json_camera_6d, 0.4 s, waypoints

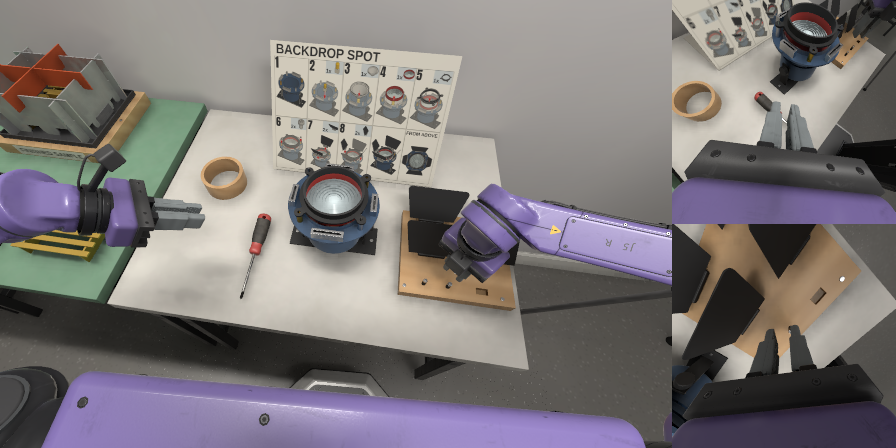R 235 86 611, 8 45 89, 65 65 -39, 20. L -241 -14 536, 69 4 73, 44 77 -46, 12. Base. Head 4 59. Camera 1416, 0 -52 -86
{"right": {"position": [0.235, 0.086, 0.611], "rotation": [0.759, -0.604, 0.244, 0.647, 0.654, -0.391], "gripper": 0.020}, "left": {"position": [-0.241, -0.014, 0.536], "rotation": [0.576, -0.638, -0.512, 0.445, 0.769, -0.458], "gripper": 0.012}, "base": [0.000, 0.000, 0.000], "head": [0.078, 1.029]}

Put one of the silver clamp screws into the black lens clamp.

{"right": {"position": [0.234, 0.105, 0.620], "rotation": [0.847, -0.454, 0.275, 0.531, 0.728, -0.434], "gripper": 0.020}, "left": {"position": [-0.241, -0.014, 0.536], "rotation": [0.576, -0.638, -0.511, 0.444, 0.770, -0.459], "gripper": 0.012}, "base": [0.000, 0.000, 0.000], "head": [0.079, 1.028]}
